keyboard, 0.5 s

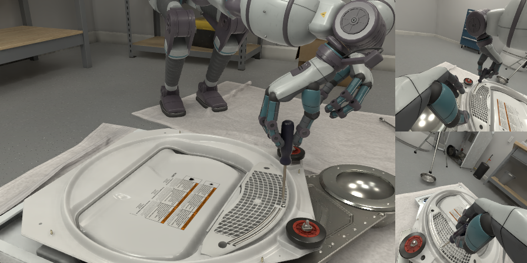R 189 322 686, 1 100 0, -100 1 9, 14, tips 21 40 153, 34 75 154, 8 73 154. L 332 318 875, -69 70 -17, -24 0 97, 46, tips 21 -25 153, 34 -91 155, 9 -92 154. Camera 600, 0 41 91, 100 0 0

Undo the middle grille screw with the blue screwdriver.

R> d2 f6 s1 x14
